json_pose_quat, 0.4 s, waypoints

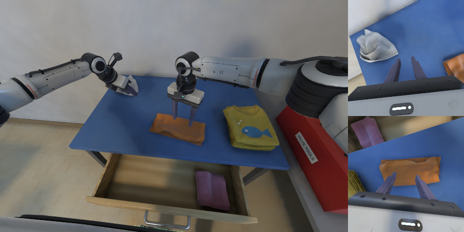R 532 6 859, -3 1 -100, 41 91 0, 68. L 687 290 865, 47 -17 -87, -36 -93 0, 38. Base. Head 6 49. Camera 148 8 1318, 66 7 -75, 10 -99 0
{"right": {"position": [0.532, 0.006, 0.859], "rotation": [0.014, -0.208, -0.978, -0.001], "gripper": 0.068}, "left": {"position": [0.687, 0.290, 0.865], "rotation": [0.045, 0.950, -0.176, 0.254], "gripper": 0.038}, "base": [0.000, 0.000, 0.000], "head": [0.101, 0.850]}

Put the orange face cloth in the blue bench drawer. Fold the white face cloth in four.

{"right": {"position": [0.542, 0.029, 0.855], "rotation": [0.003, -0.099, -0.995, -0.001]}, "left": {"position": [0.741, 0.321, 0.848], "rotation": [0.004, 0.947, -0.016, 0.320]}, "head": [0.099, 0.850]}
